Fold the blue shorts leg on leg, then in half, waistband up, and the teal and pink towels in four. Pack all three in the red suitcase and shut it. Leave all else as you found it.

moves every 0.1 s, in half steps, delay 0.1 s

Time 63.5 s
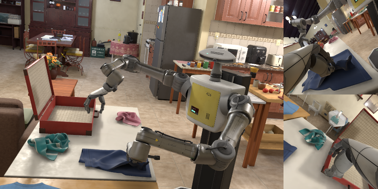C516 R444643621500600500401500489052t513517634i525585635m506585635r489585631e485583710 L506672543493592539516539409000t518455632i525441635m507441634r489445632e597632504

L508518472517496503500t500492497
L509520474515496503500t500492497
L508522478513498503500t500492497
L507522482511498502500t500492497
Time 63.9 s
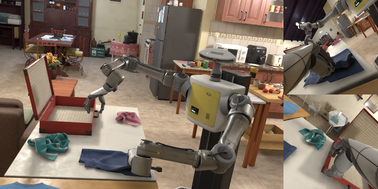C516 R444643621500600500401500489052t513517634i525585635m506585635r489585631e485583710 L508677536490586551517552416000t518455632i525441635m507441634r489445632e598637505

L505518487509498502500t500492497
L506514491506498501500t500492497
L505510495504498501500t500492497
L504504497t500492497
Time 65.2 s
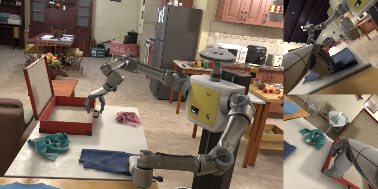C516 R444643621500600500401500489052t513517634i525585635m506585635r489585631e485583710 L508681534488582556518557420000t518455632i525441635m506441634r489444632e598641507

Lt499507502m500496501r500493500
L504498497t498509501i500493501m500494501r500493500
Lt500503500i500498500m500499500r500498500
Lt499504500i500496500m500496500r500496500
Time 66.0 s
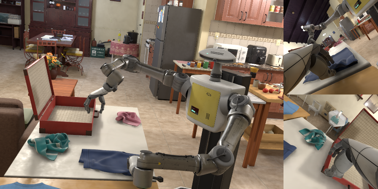C516 R444643621500600500401500489052t513517634i525585635m506585635r489585631e485583710 L509681533488582556518557420021t516468634i525431635m507431636r489430632e597640507

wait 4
R502500489 L503488485496498501500t500501500i500498500m500499500r500499500e495482495
R501502475 L504476469492494500500
R501504455 L503462456487488497500t499504500i500496500m500496500r500496500
R500508439t500499500r500501500 L503452453484482493500t500502500i500499500m500499500r500499500
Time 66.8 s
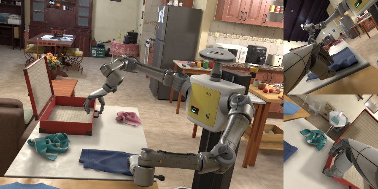C516 R443644617500600500401500489052t513517634i525585635m506585635r489585631e484583707 L509678528487584552521554418023t515469634i525429635m507430636r489429632e598637505

R500512429 L501448457482478491500t499504500i500497500m500496500r500496500
R499516425 L501450465483476489500t500501500i500499500m500499500r500499500
R498518423 L500452471485476489500t499504500i500496500m500496500r500496500
R497520425i500501500m500501500 L501452475487474486500t500501500i500499500m500499500r500499500
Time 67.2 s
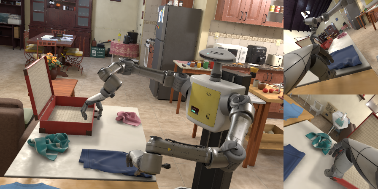C516 R443647604501600500401501489052t513516634i525585635m506585635r489586631e480586693 L508669520486590541536543417029t515472634i525427635m507427636r489426632e605630499

R497522427 L500456480487472484500t499504500i500496500m500496500r500496500e518454480
R497522427t500499500m500501500r500501500 L499460484489472484500t500501500i500499500m500499500r500499500
R498522429m500501500 L498462488491474486500t499504500i500496500m500496500r500496500
R498522431t500499500i500501500r500501500 L496466491491474484500t500501500i500499500m500499500r500499500
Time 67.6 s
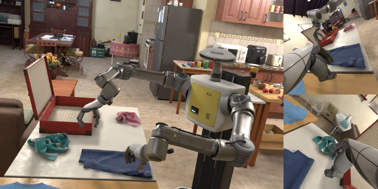C516 R442652585501600501401501489054t513516634i525586635m506586635r489586631e478590677 L508659514491595528558528424035t514475634i525423635m507423636r489423632e610620494

R497524433 L496468493491472484500t499504500i500496500m500496500r500496500
R497524435 L497472495493472485500t500501500i500499500m500499500r500499500
R497520444 L497476496495474487500t499504500i500496500m500496500r500496500
R499516453t500499500m500501500r500501500 L496480501495480487500t500501500i500499500m500499500r500500499
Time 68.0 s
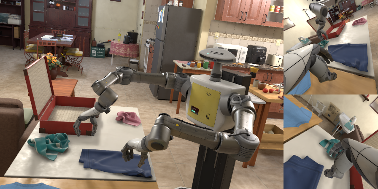C516 R441658571501600501401501489055t513515634i525587635m506586635r489587631e480594662 L507653512498598522576516436042t514478634i525420636m507420636r489420632e612612492

R499512467 L498486502496484491500t499504500i500496500m500496500r500497500
R500508478 L498488502499488494500t499504500i500496500m500496500r500496500
R500504490
R502500498
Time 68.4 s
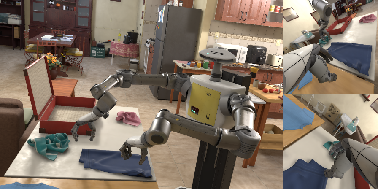C516 R440661564500600500401500489056t513515634i525587635m507587635r489588631e481597653 L506651511502598520583510445050t513482634i525416636m507416636r488416632e612608492

hold
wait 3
R499498504 L501498504
hold
L501498504
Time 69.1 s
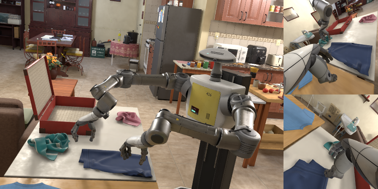C516 R440661564500600500401500489056t513515634i525587635m507587635r489588631e481597653 L506651511502598520583510445052t513483634i525415636m507415636r488414632e612608492

hold
hold
R507502493t500501500i500499500m500499500r500499500
R511506482502498502500t500502500i500498500r500498500
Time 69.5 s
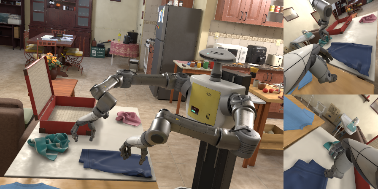C516 R440661564500600500401500489056t513515634i525587635m507587635r489588631e481597653 L506651512502598520583510445052t513483634i525415636m507415636r488414632e612608492

R514510469505496503500i500499500r500497500
R519514461507496505500t500507500i500497500m500499500r500495500
R521520461507496505500t500502500m500497500r500498500
R519524461505496503500t501504500i500495500m500495500r500496500
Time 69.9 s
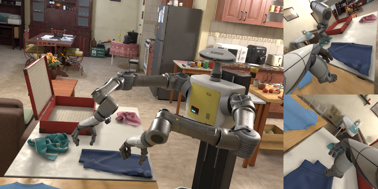C516 R443664556498600504401498487050t513519634i525584635m506586635r489584631e484598645 L506651512502598520583510445052t513483634i525415636m507415636r488414632e612608492

R516528466505496503500m500495500
R516532468505496503500i500499500m500501500r500496500
R514534469505496503500t500507499i500497500m500499500
R513536473505496503500t500501500m500497500r500498500
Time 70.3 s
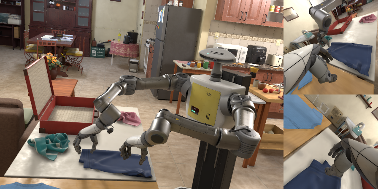C516 R446671548496600508401497484044t514521634i525581635m506583635r489580631e488602635 L506651512502598520583510445052t513483634i525415636m507415636r488414632e612608492

R512538477505496503500i500499500m500499500
R509540482502496502500t500504500i500497500m500498500r500499500
R506538489t500501500i500499500m500498500
R502532498t500503500i500498500m500498500
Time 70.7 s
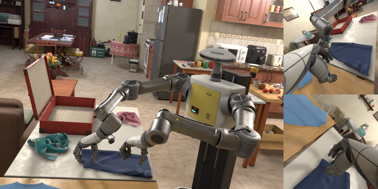C516 R448679543495599511402497481038t514525634i525577635m506580635r489579631e493607627 L506651512502598520583510445052t513483634i525415636m507415636r488414632e612608492

R502524502t500498500i500501500m500498500
R501516504
R501508504
hold
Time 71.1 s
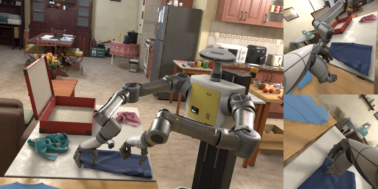C516 R448684543495599511402497481037t514525634i525578635m506578635r489578631e494610626 L506651512502598520583510445052t513483634i525415636m507415636r488414632e612608492

Rt500498501
hold
Rt500499501i500499500m500499500r500498500
R503504504t500501500r500496500
R505504503t500506499i500496500m500498500r500494500
R507504505t500502500i500498500m500498500r500498500
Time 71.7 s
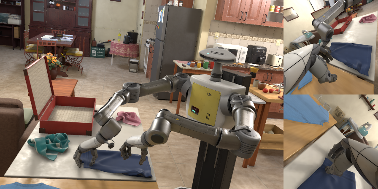C516 R448684543495599511402497481036t514525634i525577635m506577635r489576631e494610626 L506651512502598520583510445052t513483634i525415636m507415636r488414632e612608492

Rm500499500r500498500
R503502504500500502500t500505500i500498500m500498500r500498500
R505502503t500500501i500497500m500498500
Rt500502500i500495500m500496500r500498500
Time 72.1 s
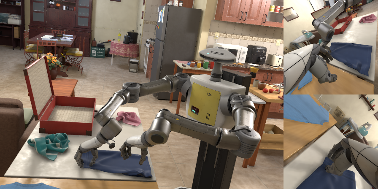C516 R449684543494599511402497481030t515529634i525575635m506575635r489573631e494610626 L506651512502598520583510445052t513483634i525415636m507415636r488414632e612608492

R505502503t500501500i500498500m500499500r500497500
Rt500507498i499496499m500498499r500497500
R505502505t501513497i499494498m500497499r500497500
R505502505t501512497i499494498
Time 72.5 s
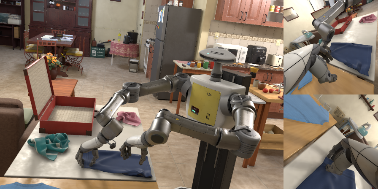C516 R449684543494599511402496481023t516532633i525570635m506572635r489569631e494610626 L506651512502598520583510445052t513483634i525415636m507415636r488414632e612608492

R505500505t500509498m500497500
Rt499505499i500497500m500498500r500498500
R503498504t499504499m500498500
R505498503t499504499i500496499m500498499r500497500
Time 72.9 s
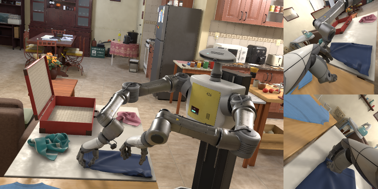C516 R450685543494599511402496481009t517542631i524566634m506569634r489567632e494610627 L506651512502598520583510445052t513483634i525415636m507415636r488414632e612608492

R505498503t499505499i500495499m500497500
R505498503t499504499r500498500
R505498503t499505499m500498500r500498500
R505498505t500505498i499494498m500497499r500498500
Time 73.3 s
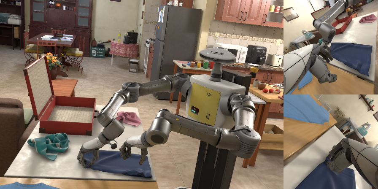C516 R451684543494599511402496481007t517543632i525565635m506566634r489565632e494610627 L506651512502598520583510445052t513483634i525415636m507415636r488414632e612608492

R505500505t500506498r500498500
Rt500506498
Rt499505499
Rt499503499
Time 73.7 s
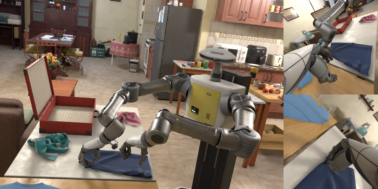C516 R451685544494599511402496481001t518546631i524562634m506564634r489563632e493610627 L506651512502598520583510445052t513483634i525415636m507415636r488414632e612608492

Rt499503499r500499500
Rt499503499i500496499m500499500
Rt499503499
Rt499503499
Rt499504499m500499500r500499500
Rt499504499i499496499
Rt499504499m500499500
R500496502t499504499i499495499r500499500
R501492504t499505499m500499500
R499484506498500498500t500505499m500498500
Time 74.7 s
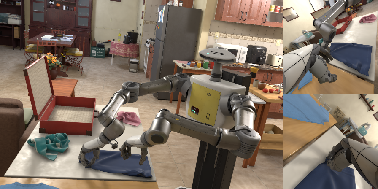C516 R452684544494599511402496481000t518546632i524562634m506563634r489561632e493609627 L506651512502598520583510445052t513483634i525415636m507415636r488414632e612608492

R498476509496500499500t500506498i500494498r500498500
R496470511496502499500t500506498m500498500
R491474518496504499500t500506497
R486482521496504499500t500506497i499494498m500498499
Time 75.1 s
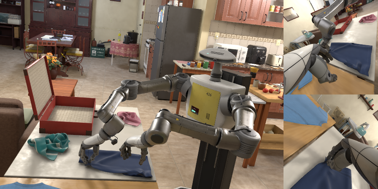C516 R451680545495599509402496481000t518546632i525562634m506562634r489559632e491607630 L506651512502598520583510445052t513483634i525415636m507415636r488414632e612608492

R481492526496506499500t500506498
R481496526496506499500t500506498
R479498527498506500500t500507498
R479498527498508500500t500506498
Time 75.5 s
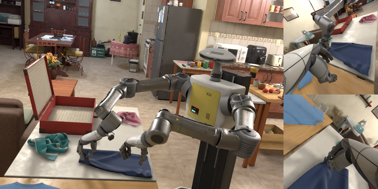C516 R447678550496600506401496486000t518546632i525561634m506561634r489559632e489606635 L506651512502598520583510445052t513483634i525415636m507415636r488414632e612608492

R481498526498508500500t500506498
R479498527498508500500t500506498i499494498r500499500
R480498522500506500500t500506498
R486498519500504500500t500507498
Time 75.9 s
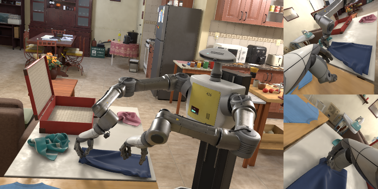C516 R442678555496600505400496492000t518546632i525561634m506561634r489558632e487605638 L506651512502598520583510445052t513483634i525415636m507415636r488414632e612608492

R489498515500504500500t500507498
R492498512t500507498
R497498507500502500500t500507497i498493498m500498500
Rt500507497r500499500
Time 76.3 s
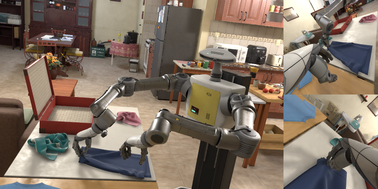C516 R440678557496600505400496494000t518547632i525562635m506561634r489558632e486605640 L506651512502598520583510445052t513483634i525415636m507415636r488414632e612608492

Rt500507497
Rt500508497m500498499
Rt500508497
R504500501t500508497
R508502500498498500500t500508497
R514506499498496500500t500508497i499493498
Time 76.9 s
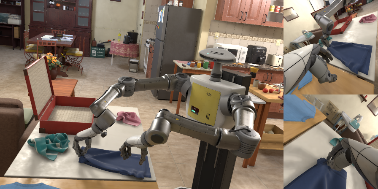C516 R440678557496600505400496494000t518546632i524561635m506560634r489557632e486605640 L506651512502598520583510445052t513483634i525415636m507415636r488414632e612608492

R518508500500496500500t500508497
R520508498500496500500t500508497
R520508498500496500500t500508497i499493497e503516495
R518506498t500509497
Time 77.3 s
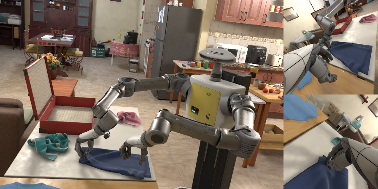C516 R443680556496600505400496491000t518546632i524561635m506560634r489557632e486606640 L506651512502598520583510445052t513483634i525415636m507415636r488414632e612608492

R514506499500498500500t500509497
R512504500t500508497
R508502500500498498500t500508497
R504500501t500508497
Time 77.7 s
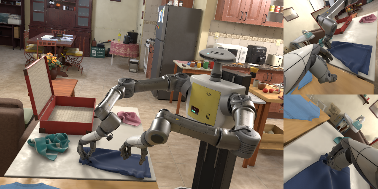C516 R446682556495600505401496490000t518546632i524561635m506560634r489557632e486608640 L506651512502598520583510445052t513483634i525415636m507415636r488414632e612608492

Rt500508497
Rt500508497
Rt500508497
Rt500508497 L501498506498498498500i500501500m500501500
Rt500508497 L507500513496492499500e504490497
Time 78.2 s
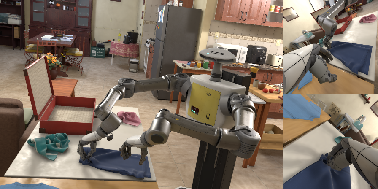C516 R446682555496600505401497489000t518546632i524561635m506560634r489557632e486608640 L506651512502598520583510445052t513483634i525415636m507415636r488414632e612608492

R499498504t500508497 L511504522496486501500t500499500r500501500
R496496503t500508497 L517510533494478501500i500501500m500501500
R495496503t500508497 L521516545494474501500t500498500i500502500m500502500r500502500
R496496503t500508497 L524520546494472501500t500495499i500503499m500502499
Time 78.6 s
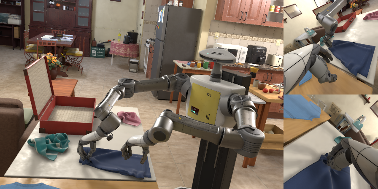C516 R446682556496600505401497489000t518546632i524561635m506560634r489557632e486608640 L508653516501599517588507453051t513483634i525416636m507416636r488415632e617606490

R495498503t500508497 L524522546492472502500t500498500i500502500m500502500r500502500
R493498504t500508497 L521526545492474502500t500497500i500502500
R493498504t500508497 L521528543494474501500t500500501m500501500r500502500
R493496504t500508497 L521532541494476501500t500496500i500502500m500501500
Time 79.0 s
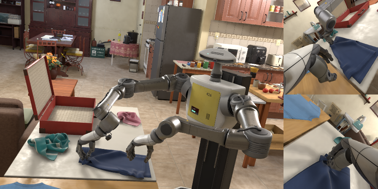C516 R444682556496600505401497489000t518546632i524561635m506560634r489557632e486608640 L513658525497599511596506472045t514480634i525418635m507418636r489417632e624607489

R495496503t500508497 L518534539494478501500t500499500m500502500r500502500
R495498503t500508497 L518536537494480501500
R493498504t500508497 L517538533494482501500i500501500m500502500r500502500
R493498504t500508497 L516540529494484499500
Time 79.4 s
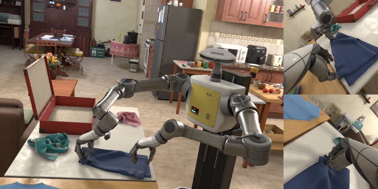C516 R443682556496600505401497489000t518546632i524561635m506560634r489557632e486608640 L516665532495600506599506489041t514478634i525420635m507420635r489419632e625615489

R493498504t500508497 L516542527494484499500t500499500i500501500m500502500r500502500e492542510
R493498504t500508497 L513546524494488501500t500495499i500502500
R495498503t500508497 L510546518496492501500t500499500i500501500
R496498503t500508497 L506542511498494500500
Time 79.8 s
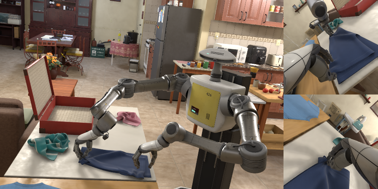C516 R441682556496600505401497489000t518546632i524561635m506560634r489557632e486608640 L519674538494600501600506500039t514477634i525422635m507422635r489421632e624624491

Rt500508497 L503538505
Rt500508497 L502528502
Rt500508497 L502518502
Rt500508497 L500508502
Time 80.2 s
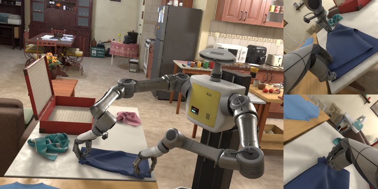C516 R440682556496600505401497489000t518546633i524561635m506560634r489557632e486608640 L520683539494600500600506503038t514477634i525422635m507422635r489421632e625631493

Rt500508497
Rt500508497
Rt500508497
Rt500508497 L500500502500500498500
Rt500508497 L500498502499500496500
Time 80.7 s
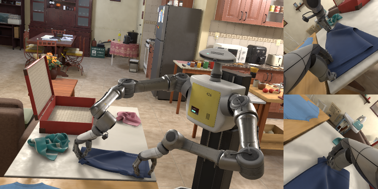C516 R440682556496600505401497489000t518546633i524561635m506560634r489557632e486608640 L520684539494600500600506502038t514477634i525422635m507422635r489421632e625632493

Rt500508497 L500498502500500492500m500499500
Rt500508497 L498496502500500488500
Rt500508497 L498496502499500484500t500500499
Rt500508497 L498496502501500484500
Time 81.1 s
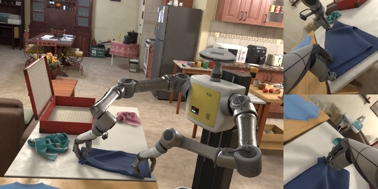C516 R440682556496600505401497489000t518546633i524561635m506560634r489557632e486608640 L520684539501600500600499502039t514477634i525422635m507422635r489421632e622630493

Rt500508497 L501496504501500484500
Rt500508497 L505496505500500488500
Rt500508497 L510498508501498494500t500500501
Rt500508497 L514498509
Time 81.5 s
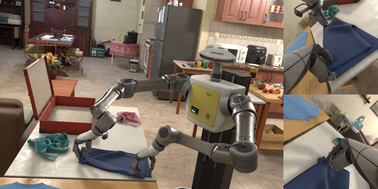C516 R440682556496600505401497489000t518546633i524561635m506560634r489557632e486608640 L521683539511599500599489503039t514477633i525422635m507421635r489421632e617625493

Rt500508497 L514498509500496500500
Rt500508497 L514500509500496500500
Rt500508497 L512500510500496498500m500501500e500500500
Rt500508497 L512498510500496498500e498498500
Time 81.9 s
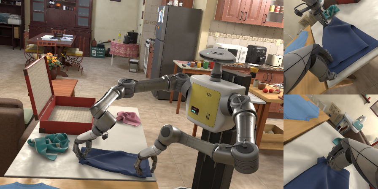C516 R440682556496600505401497489000t518546633i524561635m506560634r489557632e486608640 L524683541511599501599489505039t514477634i525422635m507421635r489421632e618626493

Rt500508497 L515498511500496500500
Rt500508497 L515500511500496500500
Rt500508497 L514500509500496500500
Rt500508497 L512500508500496500500
